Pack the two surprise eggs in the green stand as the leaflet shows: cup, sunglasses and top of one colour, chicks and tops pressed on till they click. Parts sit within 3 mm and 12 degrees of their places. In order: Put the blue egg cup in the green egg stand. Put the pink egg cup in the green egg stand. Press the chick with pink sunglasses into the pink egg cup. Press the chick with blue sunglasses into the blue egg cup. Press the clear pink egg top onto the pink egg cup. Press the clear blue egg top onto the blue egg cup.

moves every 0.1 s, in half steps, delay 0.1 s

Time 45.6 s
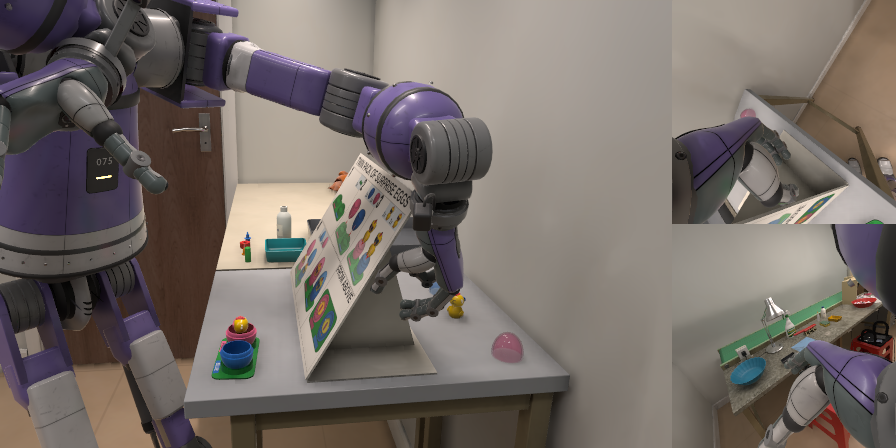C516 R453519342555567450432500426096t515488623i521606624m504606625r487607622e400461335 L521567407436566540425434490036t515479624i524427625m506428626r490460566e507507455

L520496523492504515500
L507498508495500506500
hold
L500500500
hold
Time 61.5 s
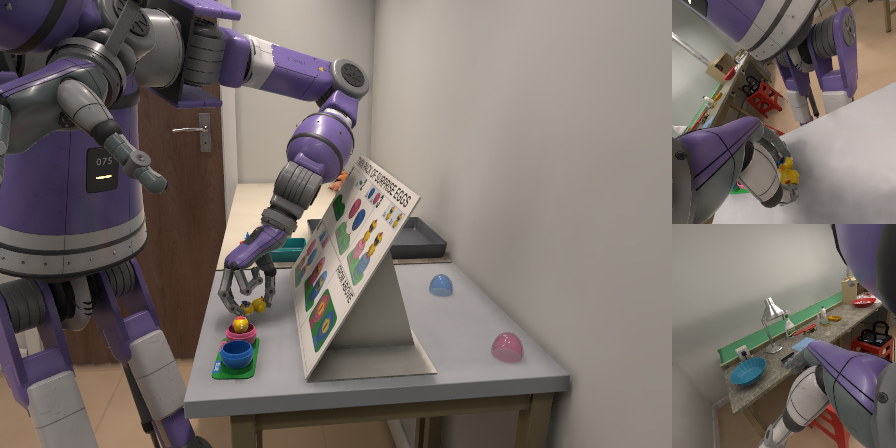C516 R453519342555567450432500427096t515488623i521606624m504606625r487607622e400461335 L464594457511599488588495547037t515479624i524426625m506427625r490457556e502502528

L491512505
L496504501
hold
hold
Lt501491499i499504500m500504499
Lt500497500i500502500m500502500
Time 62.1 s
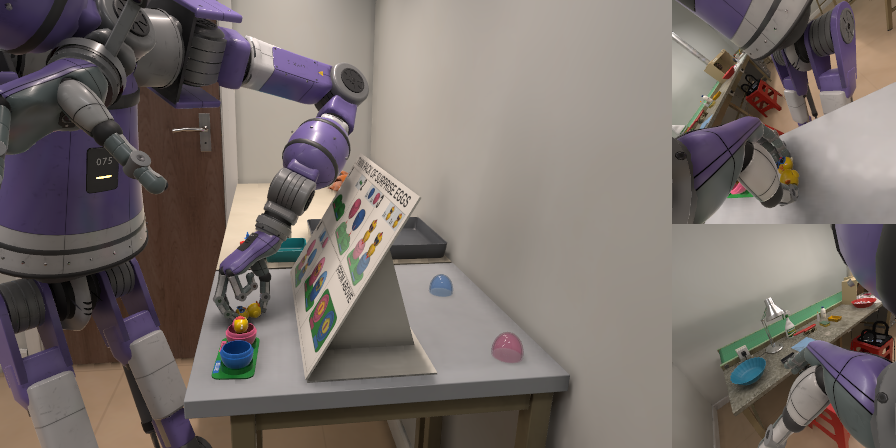C516 R453519342555567450432500427096t515488623i521606624m504606625r487607622e400461335 L462596458512599489588495548037t515479624i524426625m506427625r490457556e502504527

Lt500501500i500499500m500499500
Lt500501500
Lt500501500i500498500m500498500
Lt500502500i500497500m500497500
Lt500504500i500496500m500495500
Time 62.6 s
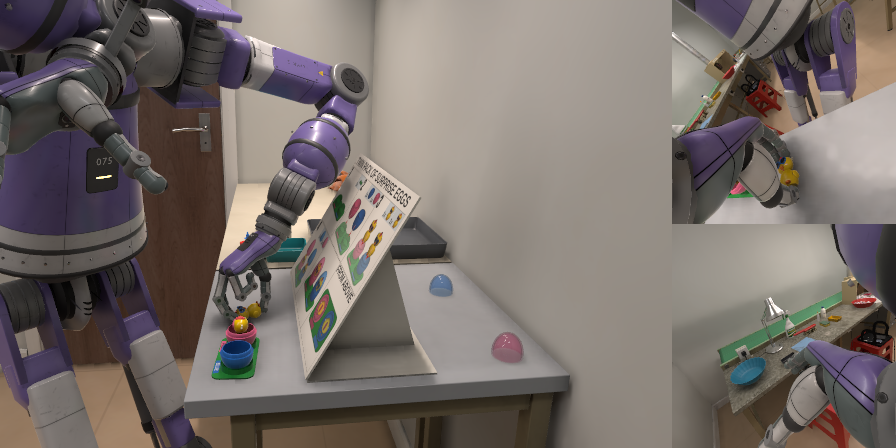C516 R453519342555567450432500427096t515488623i521606624m504606625r487607622e400461335 L462596458512599489588495548041t515481624i524425625m506426625r490457556e502504527

Lt500503500m500496500
Lt500502500i500499500r500501503
Lt500501500r500502506
L500496500r500503507
L500472500t500501500r500501506
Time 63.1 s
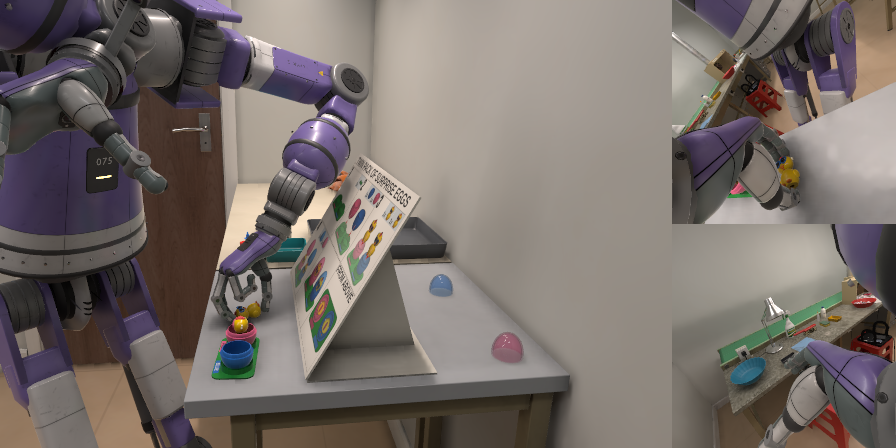C516 R453519342555567450432500427096t515488623i521606624m504606625r487607622e400461335 L462596458512599489588495548048t515484624i524422625m506421625r490459560e502504527

L500448500r500500504
L500442500r500500503
L500450500
L500470500
hold
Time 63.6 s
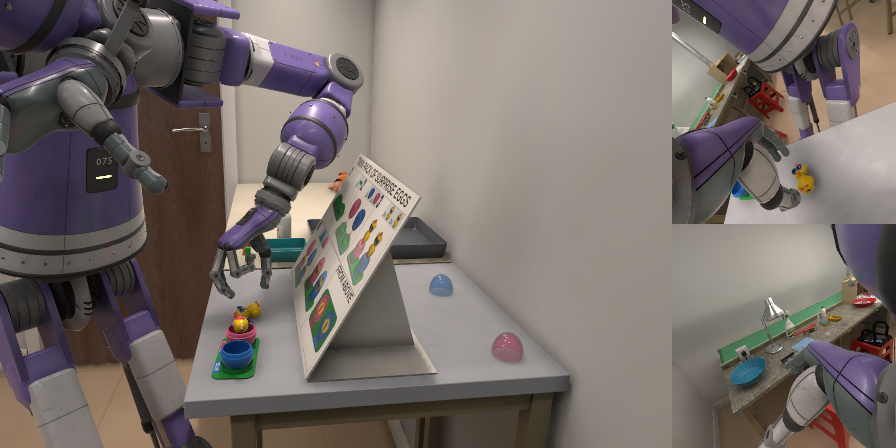C516 R453519342555567450432500427096t515488623i521606624m504606625r487607622e400461335 L462584458512599489588495548049t515485624i524422625m506421625r490460566e499500533

hold
hold
B497499503
B487495511
B472490523
B459485533
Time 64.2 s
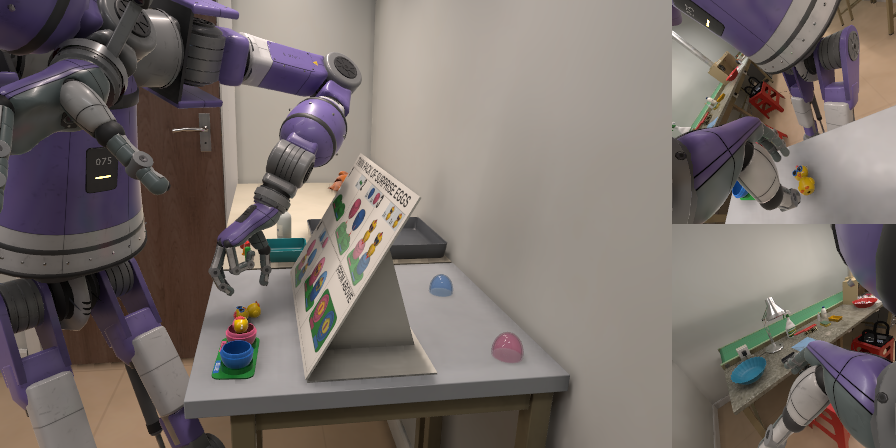C516 R454519342555567451433500426096t515488623i521606624m504606625r487607622e400461336 L461584459511599489587495549049t515485624i524422625m506421625r490460566e496499535

B450481541
B444478546
B445478546
B450480542
B457483537
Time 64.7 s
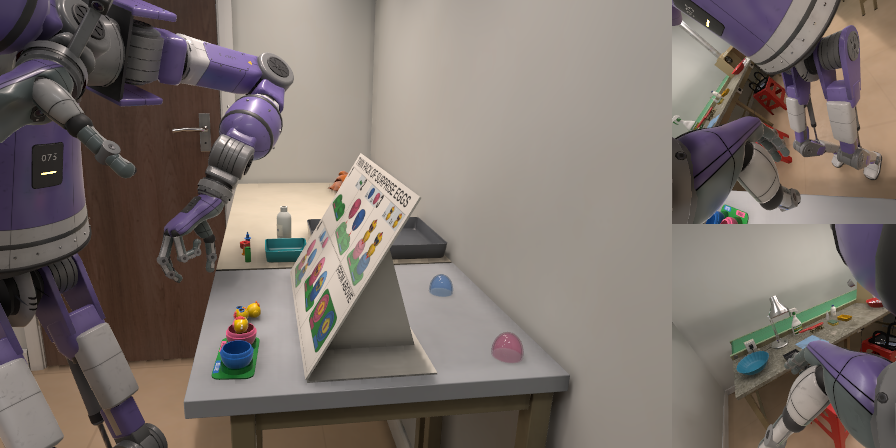C516 R441519357562567459444500417096t515488623i521606624m504606625r487607622e390461343 L431584473514599491579495561049t515485624i524422625m506421625r490460566e456499554

B469488527
B483494515
hold
hold
hold
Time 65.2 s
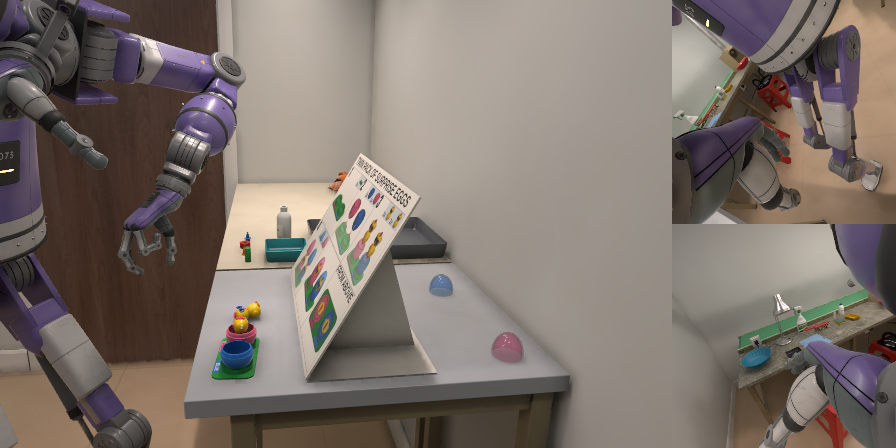C516 R433519365566567464452501412096t515488623i521606624m504606625r487607622e384461346 L414584479515599492573495568049t515485624i524422625m506421625r490460566e433499562

hold
hold
hold
hold
hold
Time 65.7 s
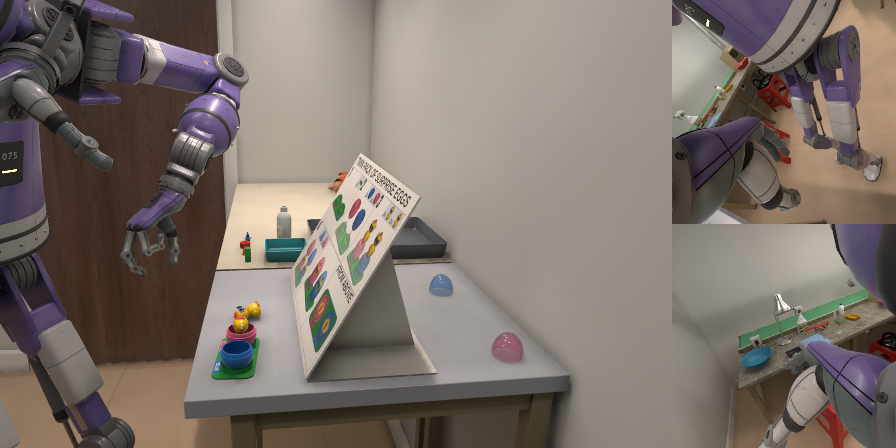C516 R435519364565567464452500412096t515488623i521606624m504606625r487607622e385461346 L415584479514599492574495568049t515485624i524422625m506421625r490460566e433499561

hold
L517502487494494498500t500498500i500502500m500503500
L538504474488486495500t501496500m500502500
L558508462482480493500t500498500
L565508456477476491500t500496500i500502500m500502500
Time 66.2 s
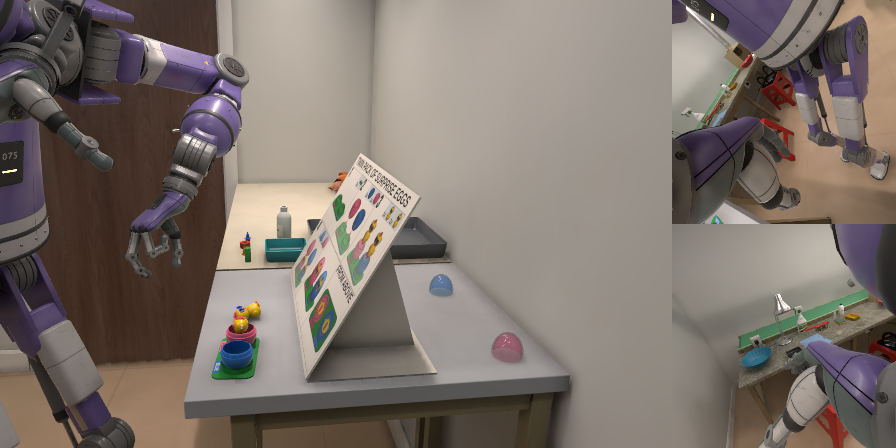C516 R435519365565567464452500412096t515488623i521606624m504606625r487607622e385461346 L418584477515598490571496570047t515484624i524423625m506422625r490460566e434499561

L569508454477474487500t500501500i500501500m500501500
L569508452477472485500t500501500
L565508452477472485500i500499500
L561508454479470485500
L552508461483470485500
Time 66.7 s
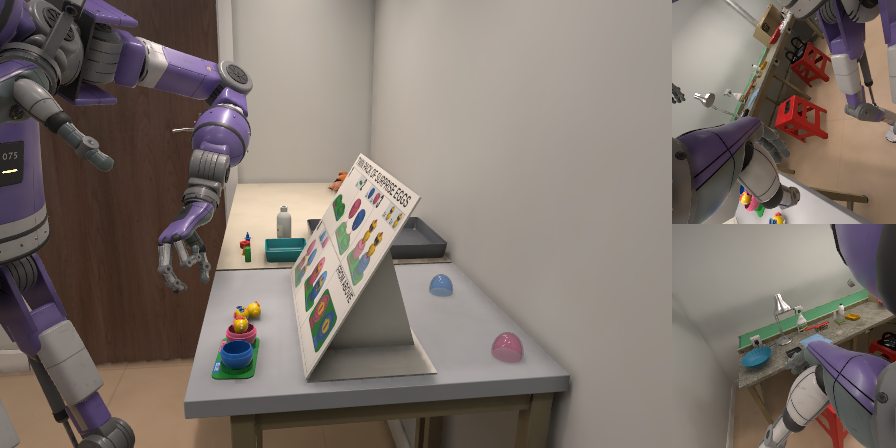C516 R435519365565567464452500412096t515488623i521606624m504606625r487607622e385461346 L436586465529593476554505584043t515482624i524424625m506424625r490460566e436504558

L544506467487468483500
L534504474491466483500
L529504478493462482500
L521502483497464482500
L515502485499464482500
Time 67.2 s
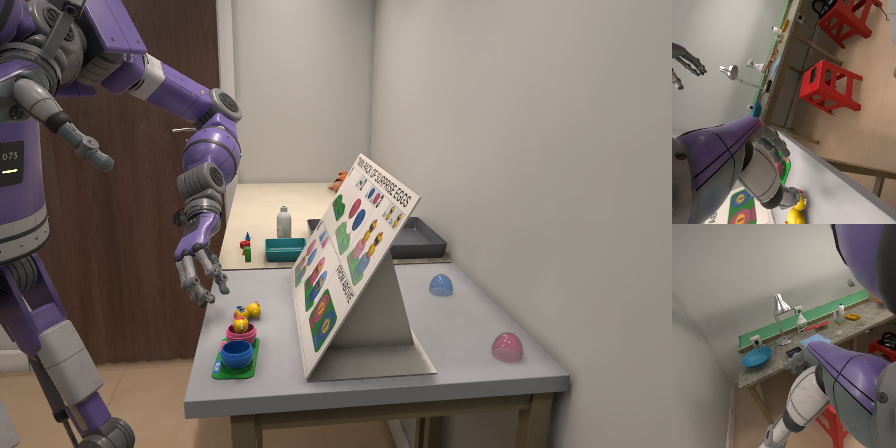C516 R435519365565567464452500412096t515488623i521606624m504606625r487607622e385461346 L449588455549584477526510596044t515483624i524424625m506424625r490460566e428521557

L511500489501462484500
L507500492503462486500
L504500494505462486500
L502500494505464486500
L500500496507464488500e471556458
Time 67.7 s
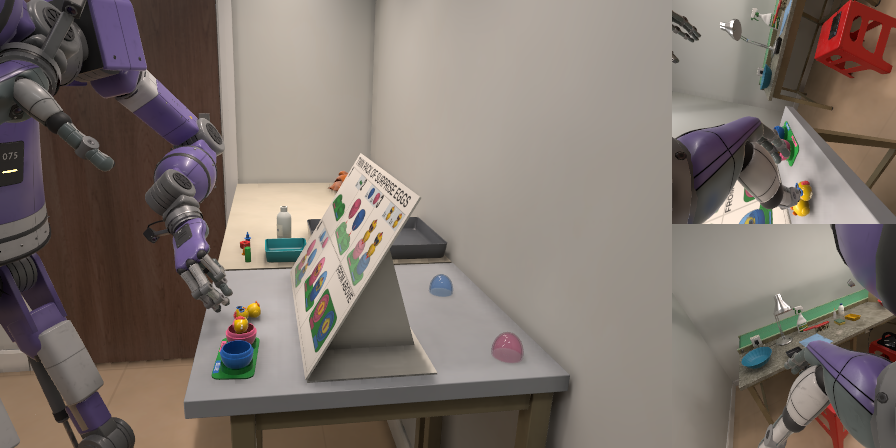C516 R435519365565567464452500412096t515488623i521606624m504606625r487607622e385461346 L452588453563577495498508600044t515483624i524424625m506424625r490460566e418537551

L500500496509464487500
L500498496509466489500
L500498496509466489500
L500500496507470492500
L500500496508476494500
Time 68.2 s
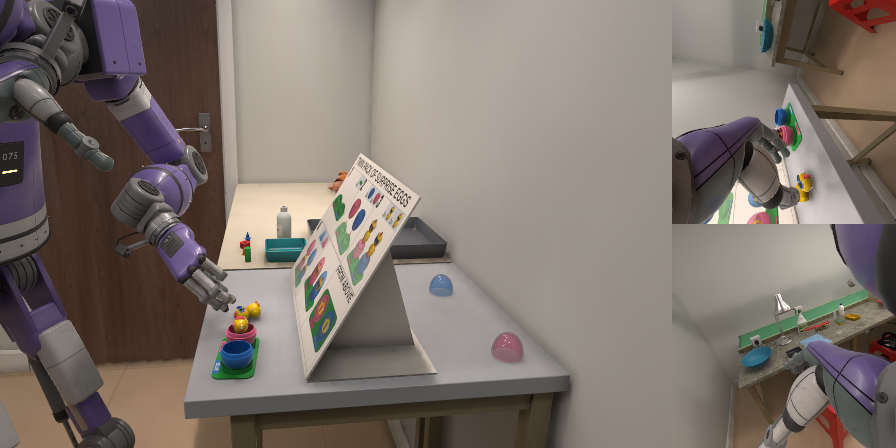C516 R435519365565567464452500412096t515488623i521606624m504606625r487607622e385461346 L452588453568569524465502594044t515483624i524424625m506424625r490460566e411551539

L500500496506480496500
L500500498506484496500
hold
hold
hold
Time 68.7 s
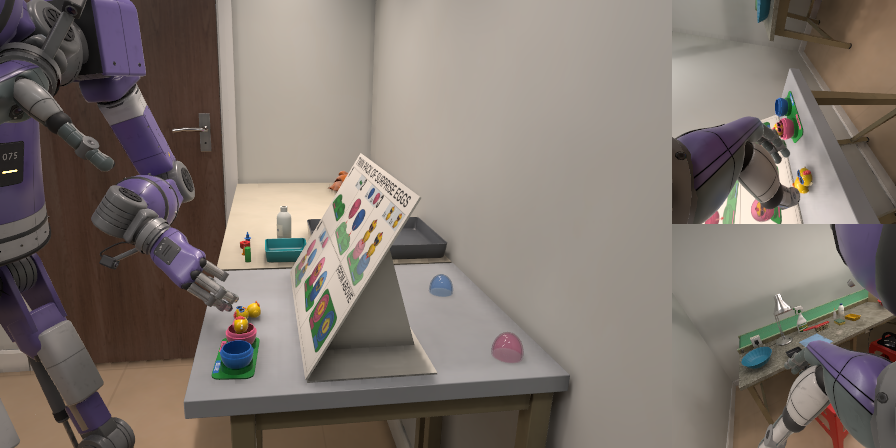C516 R435519364565567464452500412096t515488623i521606624m504606625r487607622e385461346 L452588453566565538450500587044t515483624i524424625m506424625r490460566e407557530

L510514503
L518528507500498500500
L523532509e510494507
L519528509
L517524509
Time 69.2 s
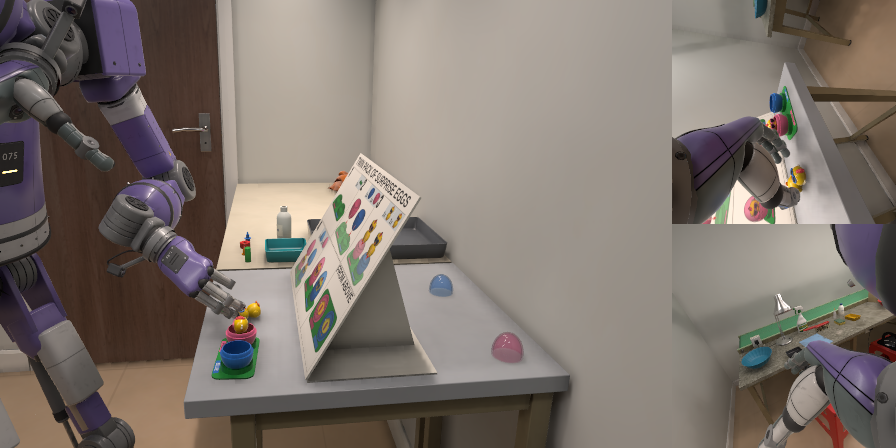C516 R435519364565567464452500412096t515488623i521606624m504606625r487607622e385461346 L455592454566565539450500586044t515483624i524424625m506424625r490460566e408556531

L515520509
L508510505
hold
hold
Lt500494500i500506500m500506500
Lt500489500i500511500m500511500
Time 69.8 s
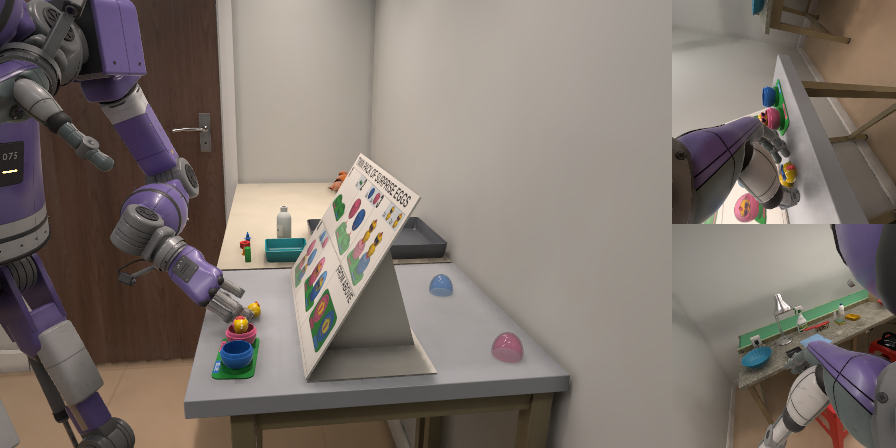C516 R435519364565567464452500412096t515488623i521606624m504606625r487607622e385461346 L458596456566565538450500586044t515483624i524424625m506424625r490460566e409555532

Lt500488500i500512500m500512500
Lt500489500i500513500m500512500
Lt500497500i500501500m500505500
Lt501499499i500503499m500501499
Lt501493498i499504498m500501498r500500499
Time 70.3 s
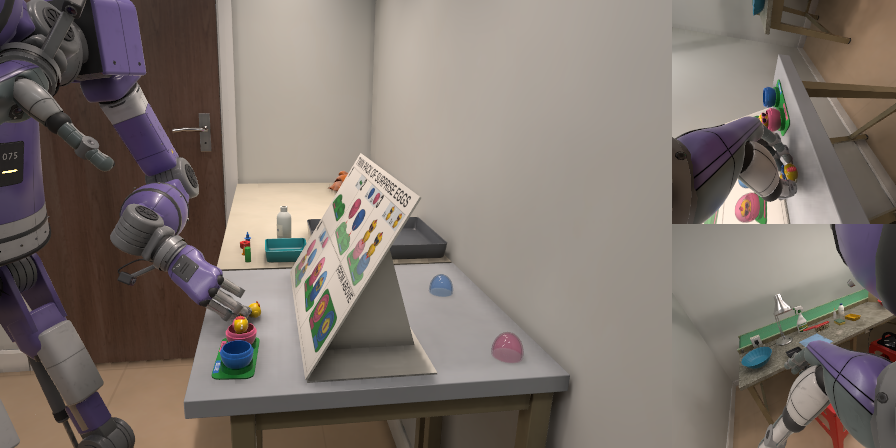C516 R435519364565567464452500412096t515488623i521606624m504606625r487607622e385461346 L458596455566565538450500586023t514474625i524434627m506438626r490460566e409555532

Lt502489497i499507498m500503498r500500497
Lt501486496i499507498m500504498
Lt502487497i499507498m500504499r500500497
Lt501492498i499506498m500502499r500500497
Li499506499
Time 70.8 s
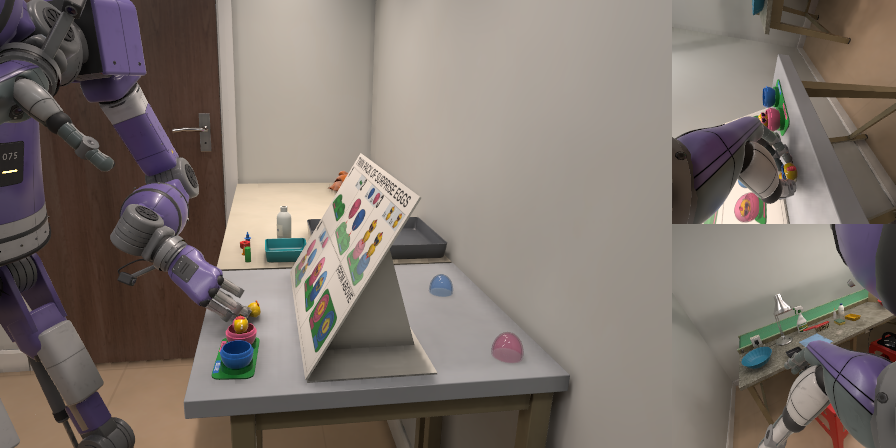C516 R435519365565567464452500412096t515488623i521606624m504606625r487607622e385461346 L458596456566565538450500586021t514472624i524434626m506438625r490460563e409555532

Lt502492498m500503499r500500497
Lr500499497
hold
L500490500500500502500
L502468500498496504500r500499498
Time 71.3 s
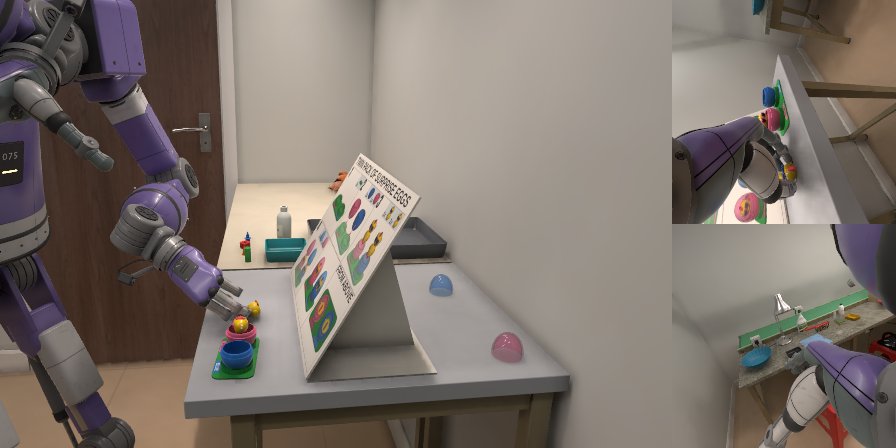C516 R435519365565567464452500412096t515488623i521606624m504606625r487607622e385461346 L458596456566565538450500586022t514473624i524434626m506438625r490459558e409555532

L504460500493490510500
L504470500487484519500
L506482502485478523500
L506488502483476523500
L506490502481476521500
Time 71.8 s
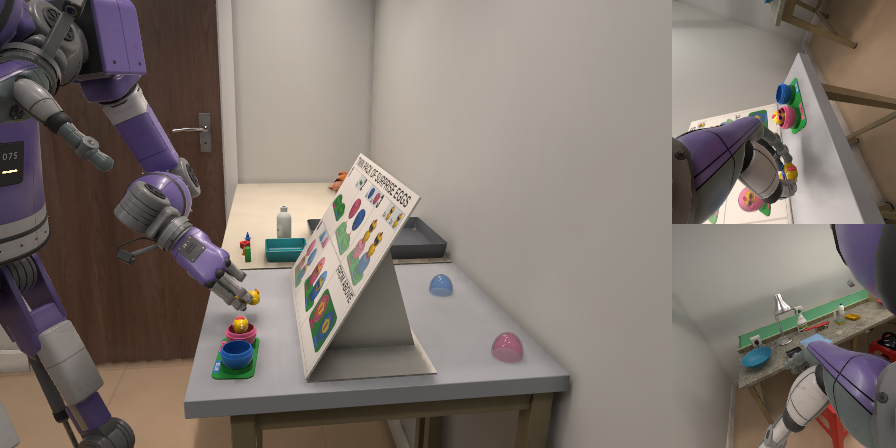C516 R435519365565567464452500412096t515488623i521606624m504606625r487607622e385461346 L459590456553575539441499581022t515473624i524434626m506438625r490458556e410556531

L506492502481476521500
L506494504479476521500e503502492
L506494504479476521500
L506496506479476519500
L506496504477476517500
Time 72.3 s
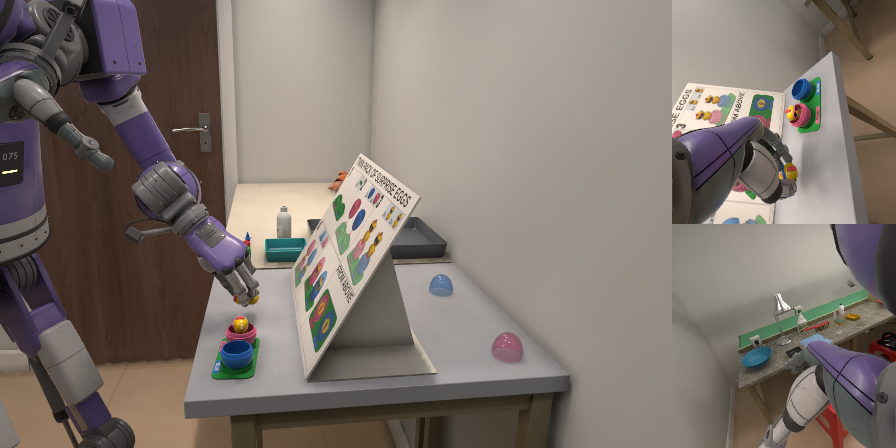C516 R435519364565567464452500412096t515488623i521606624m504606625r487607622e385462346 L459588456528590534425499566022t515473624i524434626m506438625r490458556e410557528

L506496506475476516500
L506496506475476516500
L504498506475476516500
L504498504475478514500
L504500506475478512500
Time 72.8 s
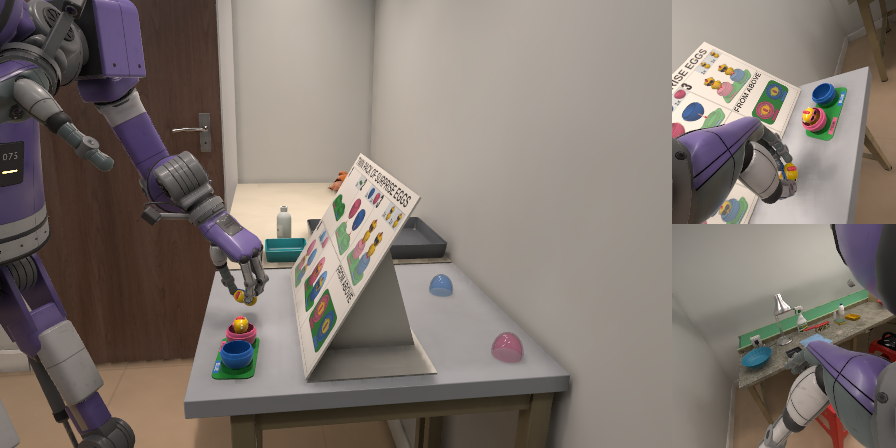C516 R435519365565567464452500412096t515488623i521606624m504606625r487607622e385461346 L460588457508598516412499548022t515473624i524434626m506438625r490458556e406558528

L504500508473476512500
L502500506473476512500
L502500506473476510500
L504500506472476508500
L502500508472476506500e467500512
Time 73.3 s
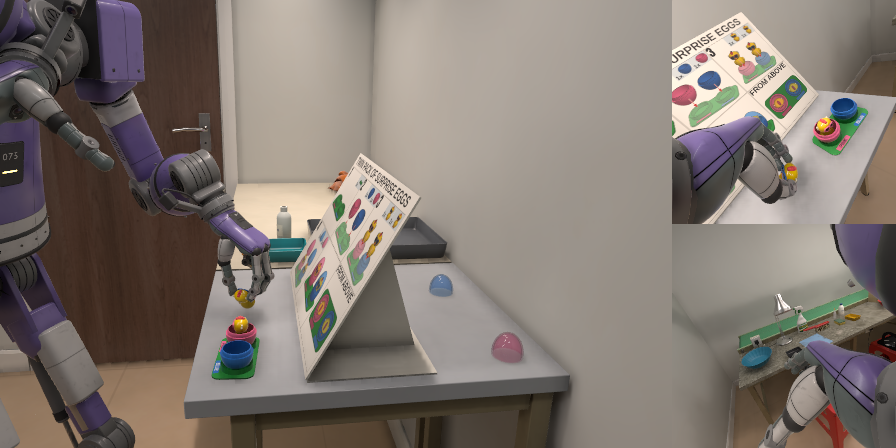C516 R435519365565567464452500412096t515488623i521606624m504606625r487607622e385461346 L460588458496600492404498528022t515473624i524434626m506438625r490458556e400559530

L502500508472476504500m500502500r500499500
L502500508470476504500
L500502506470476504500
L500502504470476502500
L500502504472476500500
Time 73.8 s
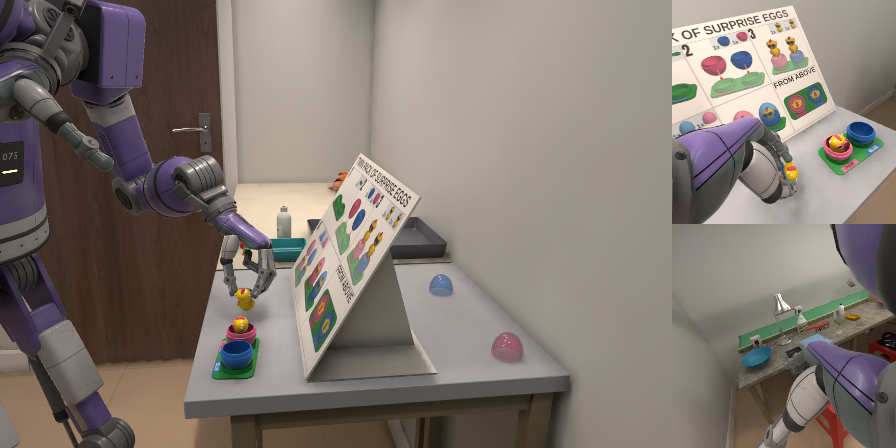C516 R435519365565567464452500412096t515488623i521606624m504606625r487607622e385461346 L461587458496593465400498507022t515472624i524434626m506438625r490457556e389559532

L500504506472476498500
L498504506472478498500
L498504506472478498500
L498502506476478495500
L498504504480480495500
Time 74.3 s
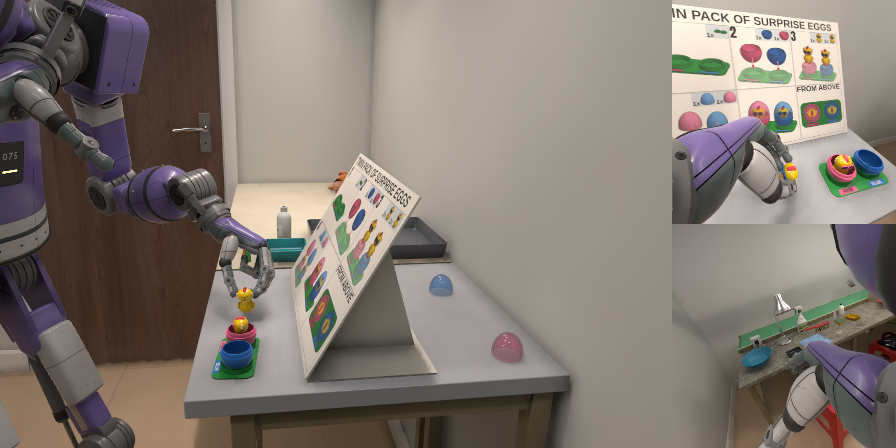C516 R435519365565567464452500412096t515488623i521606624m504606625r487607622e385461346 L461587459507581441401498486022t515472624i524434626m506438625r490457556e375559530

L498506502482484495500
L500510502486488497500
L500508502492494498500
hold
hold
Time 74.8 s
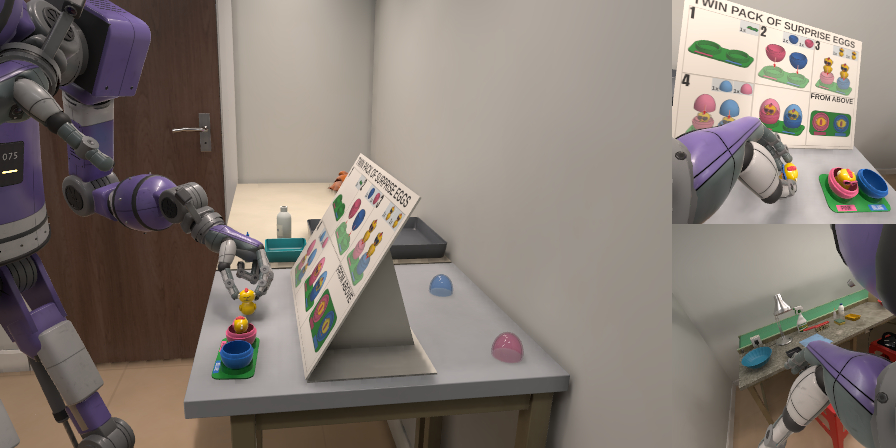C516 R435519364565567464452500412096t515488623i521606624m504606625r487607622e385461346 L462589459517571432403498474022t515472624i524434626m506438625r490457556e366559526

hold
hold
hold
L502500498
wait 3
L500502500496500502500
L500506502494500506500
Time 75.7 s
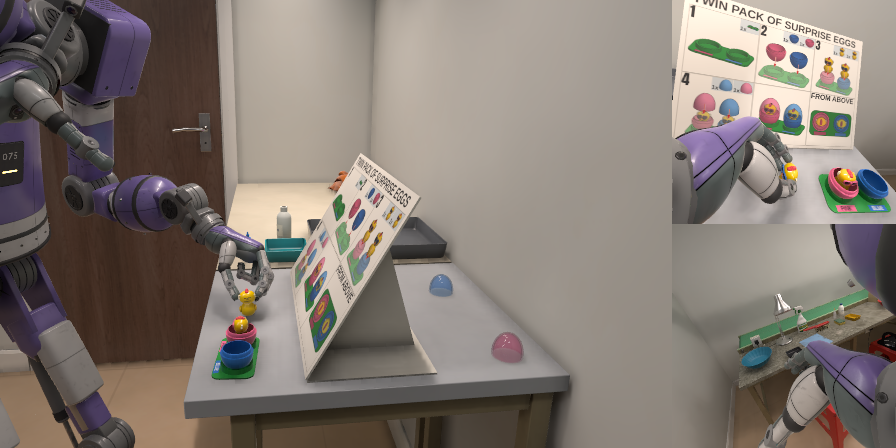C516 R435519365565567464452500412096t515488623i521606624m504606625r487607622e385461346 L462589459517571432403498474022t515472624i524434626m506438625r490457556e366559526

L502508502495500508500
L502508500494500506500
L500510500496500504500
L500512500t501494499i500505499
L500510500t500498500i500502500m500501500
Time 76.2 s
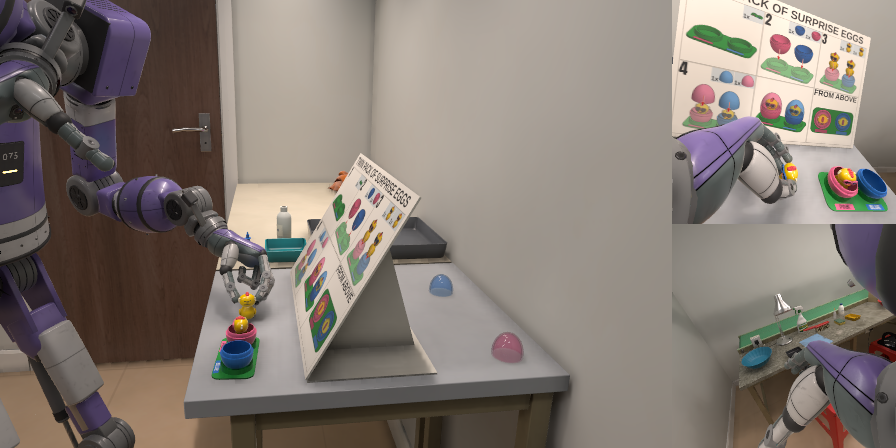C516 R435519365565567464452500412096t515488623i521606624m504606625r487607622e385461346 L462591459513569429404492474022t515472624i524434626m506438625r490457556e368559527

Lt500501500i500499500m500499500
Lt500501500i499498500m500498500
Lt500502500i499498500m500497500
Lt500502500i500497500m500497500
Lt500505500i500494500m500493500r500501501
